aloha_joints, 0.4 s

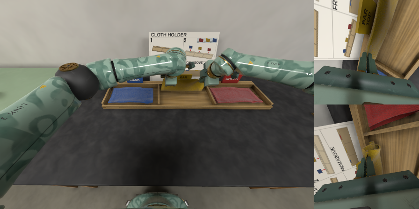R joints 105 46 -100 97 -141 71 -49, 659 -244 106, 62 0 -79, -79 -1 -62, 4. L joints 99 -2 -91 69 77 -91 13, 657 -61 111, 64 -1 -77, -77 -1 -64, 4. Torso joints 256. Base. Head 0 49. Camera 180 0 447, 66 0 -75, 0 -100 0
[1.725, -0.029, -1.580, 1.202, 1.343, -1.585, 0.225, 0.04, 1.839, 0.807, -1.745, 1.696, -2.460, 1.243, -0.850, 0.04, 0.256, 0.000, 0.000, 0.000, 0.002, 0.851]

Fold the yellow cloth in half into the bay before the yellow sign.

[1.661, 0.021, -1.634, 1.404, 1.327, -1.658, 0.413, 0.00, 1.776, 0.887, -1.783, 1.877, -2.569, 1.268, -0.730, 0.00, 0.255, 0.000, 0.000, 0.000, 0.002, 0.851]
